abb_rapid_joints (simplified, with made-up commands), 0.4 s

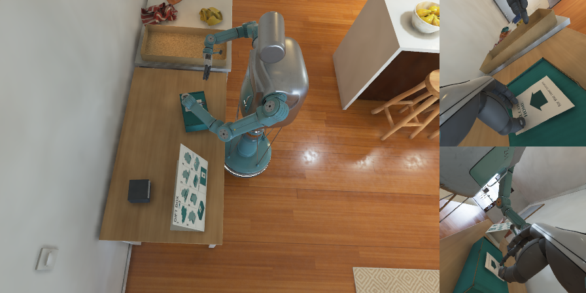R joints -4 54 -7 112 118 -58 -85, 350 -207 203, 21 53 -82, 7 83 55, 46, tips 15 16 124, 21 78 125, 4 77 125. L joints 45 4 -54 71 51 -60 -29, 476 -66 93, 1 -1 -100, -30 95 -2, 31, tips 16 -23 123, 21 -69 125, 4 -69 125. Torso joints 385. Base. Camera 427 874 1544, -9 -40 -91, -100 8 6
T_ROB_R: MoveAbsJ [-3.6,54.0,-6.8,112.5,118.1,-57.6,-85.1], v10, fine, tool0;
T_ROB_R: g_MoveTo 46.1;
T_ROB_R: Set_thumb [15.0,16.4,124.3];
T_ROB_R: Set_index [21.4,77.6,125.5];
T_ROB_R: Set_middle [4.2,77.5,125.0];
T_ROB_L: MoveAbsJ [45.2,3.6,-53.6,70.5,51.0,-60.5,-28.8], v10, fine, tool0;
T_ROB_L: g_MoveTo 30.9;
T_ROB_L: Set_thumb [15.5,-23.1,123.4];
T_ROB_L: Set_index [21.1,-68.8,124.8];
T_ROB_L: Set_middle [3.8,-69.2,124.8];
Set_torso [384.6];
Set_base [0.0,0.0,0.0];

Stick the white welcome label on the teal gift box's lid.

T_ROB_R: MoveAbsJ [-3.4,53.9,-6.9,112.4,118.1,-57.7,-85.1], v10, fine, tool0;
T_ROB_R: g_MoveTo 46.3;
T_ROB_R: Set_thumb [15.2,16.0,124.2];
T_ROB_R: Set_index [21.3,77.6,125.5];
T_ROB_R: Set_middle [4.3,77.6,124.9];
T_ROB_L: MoveAbsJ [45.0,4.7,-53.4,74.0,50.6,-62.3,-26.8], v40, fine, tool0;
T_ROB_L: g_MoveTo 29.7;
T_ROB_L: Set_thumb [15.5,-24.4,123.5];
T_ROB_L: Set_index [21.1,-68.9,124.7];
T_ROB_L: Set_middle [3.8,-70.7,124.7];
